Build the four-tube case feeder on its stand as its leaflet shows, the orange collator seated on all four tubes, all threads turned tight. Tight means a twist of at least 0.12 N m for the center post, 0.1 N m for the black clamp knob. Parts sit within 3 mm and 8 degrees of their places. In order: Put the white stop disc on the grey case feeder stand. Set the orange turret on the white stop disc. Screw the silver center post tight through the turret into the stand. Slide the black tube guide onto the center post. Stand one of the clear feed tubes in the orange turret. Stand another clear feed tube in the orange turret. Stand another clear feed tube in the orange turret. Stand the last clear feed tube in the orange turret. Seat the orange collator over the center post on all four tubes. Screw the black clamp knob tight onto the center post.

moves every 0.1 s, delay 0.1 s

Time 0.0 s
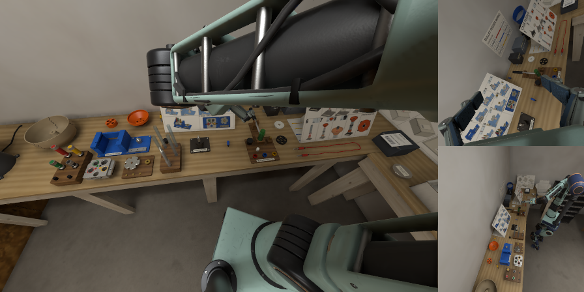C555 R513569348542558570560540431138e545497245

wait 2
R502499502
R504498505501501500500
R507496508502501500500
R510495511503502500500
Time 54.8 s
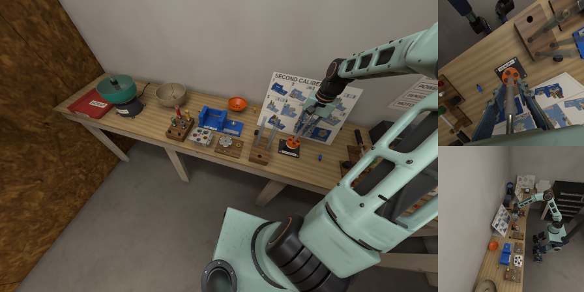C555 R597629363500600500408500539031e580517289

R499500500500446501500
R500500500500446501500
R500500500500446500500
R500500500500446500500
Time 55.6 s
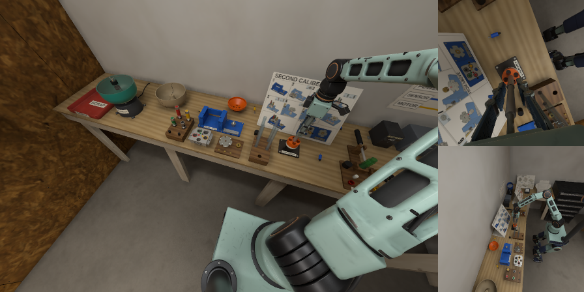C555 R597629363501600499469500405031e595525284

R501500500500446500500
R500500500500446501500e517514494
R500500499500445500500
R500500500500445500500
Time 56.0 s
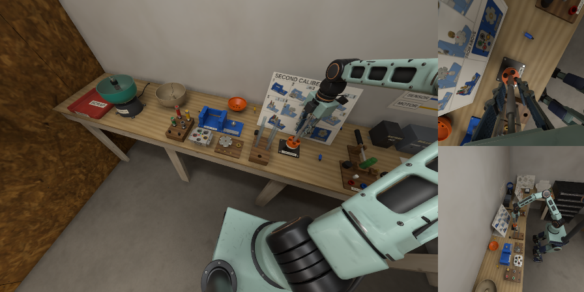C555 R597629363501600499549499413031e601530282

R499500500500450500469e515515497
R501500500500468500500
hold
R500500500
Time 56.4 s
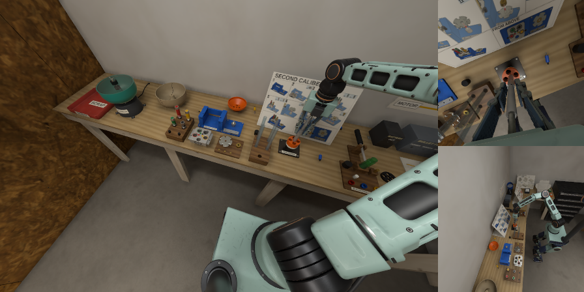C555 R597629363501600499589499455017e605534280

hold
hold
hold
hold
R500500500500523500500
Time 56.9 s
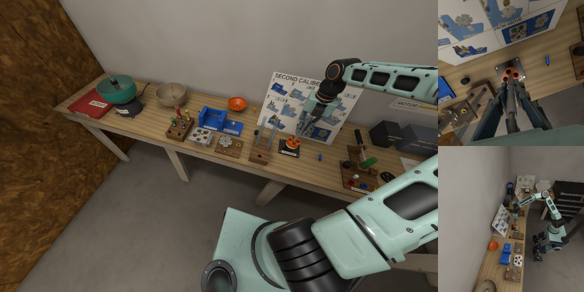C555 R597629363501600499589499455017e605534280

R500500500500546500500
R500500500500555500500
R500500500500554500500
R500500500500555500500e486488505
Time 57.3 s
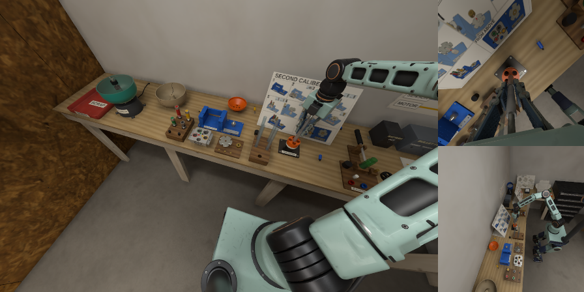C555 R597629363500600499544499410017e599528282

R500500500500555499500
R500501500500554499500
R500501500500555499500
R500501500500556500500e485491505
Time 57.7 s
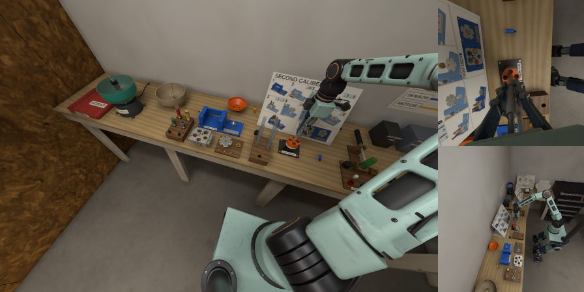C555 R597629364500600500463500407017e592523285

R500501499500554500500
R500501499499555499500
R500501499499554499500
R500501499499555499500
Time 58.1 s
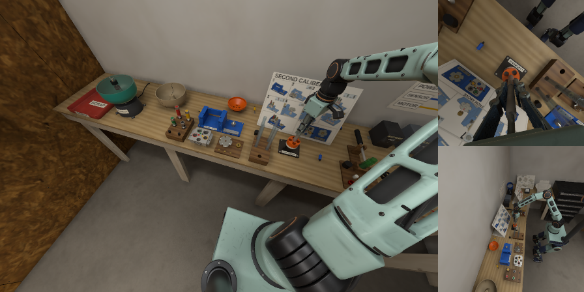C555 R597629364500600500411500454017e587520286

R500501499500555499500e487495505
R499501499500554499500
R499501499500554499500
R499501499500554500500
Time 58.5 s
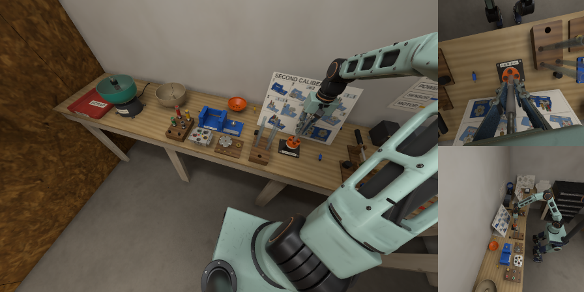C555 R597629364500600500411500545017e579517289

R499501499499554500500
R499501499499555499500
R499501500500556499500
R499501500500555499500e489498506
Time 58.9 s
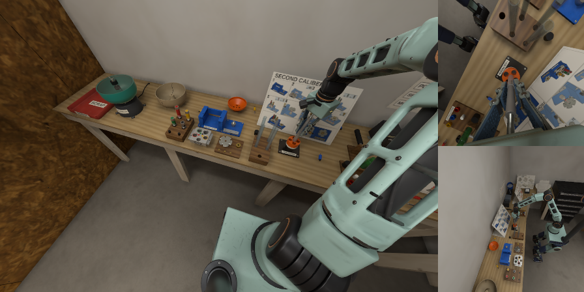C555 R597629364501600500472500596017e572515292

R499501500500555500500
R499501500500554500500
R499501500500554499500
R499501500500555499500
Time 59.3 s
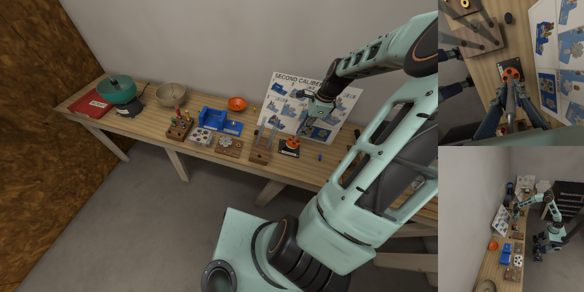C555 R597629364501600500552500585017e567515295

R499501500500554499500
R499501500500554499500e490501505
R500501500500550499514
R500501501500532499500
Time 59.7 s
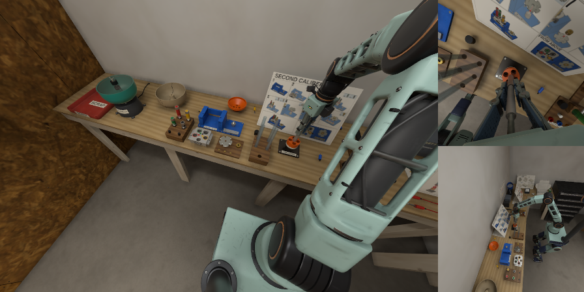C555 R597629364500600499598500521017e563515297

R500501501500512499500
hold
hold
hold
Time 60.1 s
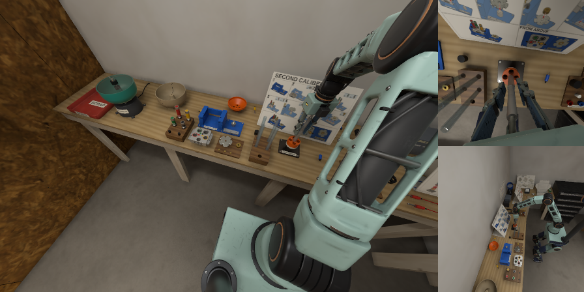C555 R597629364501600499600499501031e562515298

R500500500500478500500
R500500500500455501500
R500500500500447501500
R500500500500447501500
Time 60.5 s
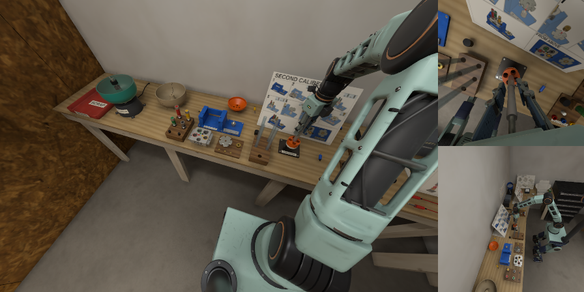C555 R597629364501600500586499552031e565515296

R500500500500448500500
R500500500500448500500
R500500500500447501500e515501493
R500500500499448501500
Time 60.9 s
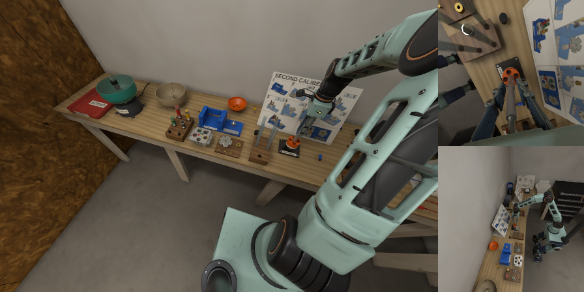C555 R597630364501600500522500598031e570515293

R501500500499448500500
R499500500500448501500
R500500499500448501500
R501500499500447501500e516504493
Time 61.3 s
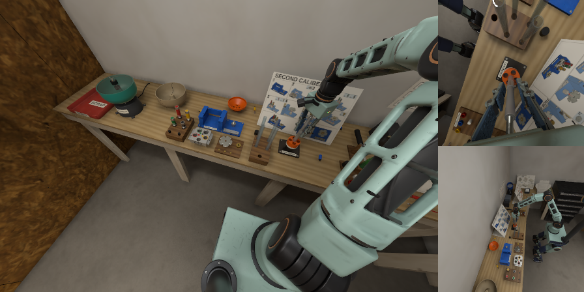C555 R597630363501600500446501584031e575516291

R499500500500447501500
R500500500500446500500
R500500500500447500500
R500500500500447500500e517507494
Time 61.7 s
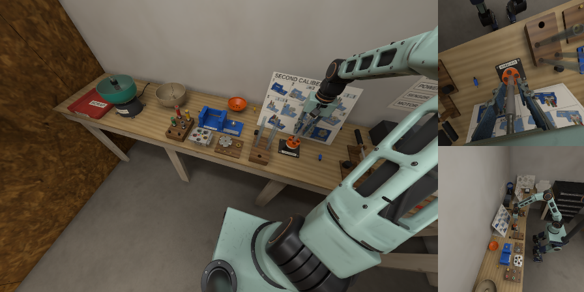C555 R597630363501600500402501519031e581518289

R500500500500448501500
R500500500500447501500
R500500500500448500500
R500500500500447500500
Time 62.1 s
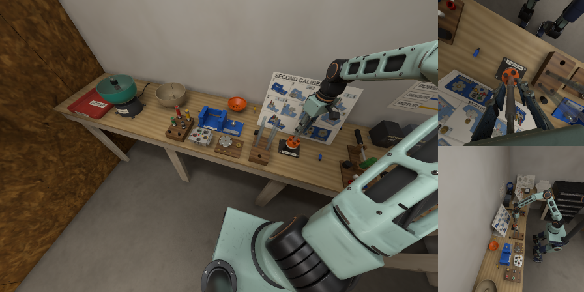C555 R597629363500600500417500444031e588521286

R500500500499447500500
R500500500500451500469e516510495
R500500500500469500500
R501500500500489500500
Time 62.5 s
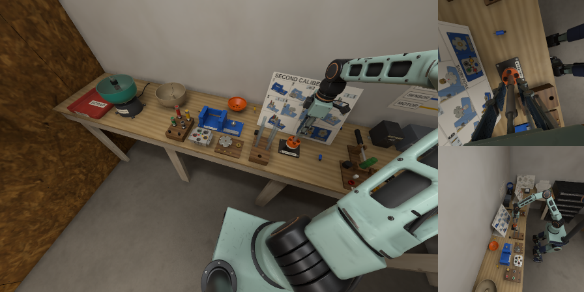C555 R597629363501600499469499405022e594524284

R499500501
hold
hold
hold
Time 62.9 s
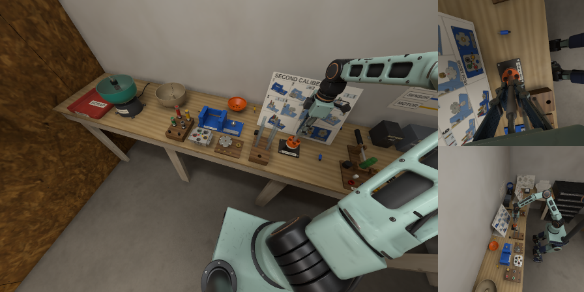C555 R597629363501600499471500404017e594524284

hold
R499500500500522500500
R499500500500545500500
R499500500500553500500
R499501500500553500500
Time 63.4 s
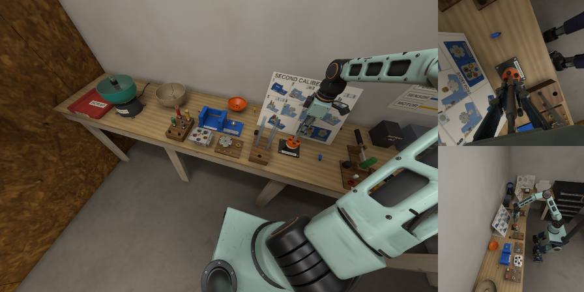C555 R597629363501600499434500425016e589521286

R499501500500553500500e486493505
R499501500500553500500
R499501500500553499500
R499501501500552499500
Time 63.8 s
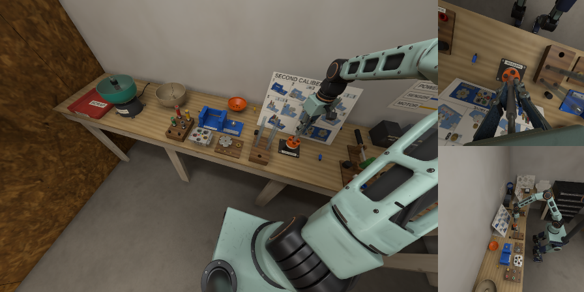C555 R597629363500600500400500495016e583518288

R500501501500553499500e488496506
R500501501500553499500
R500501501500552499500
R500501501500553499500
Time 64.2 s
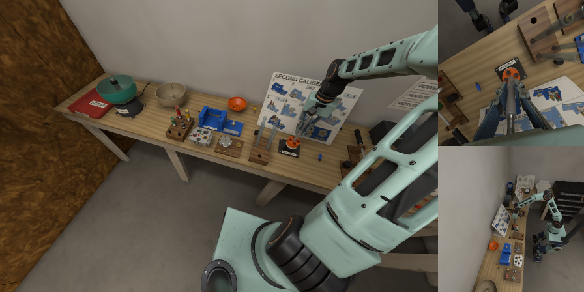C555 R597629364500600500427500568017e577516291

R500501500500553499500
R500501500500553499500
R500501500500553499500
R500501500500553499500e489499505
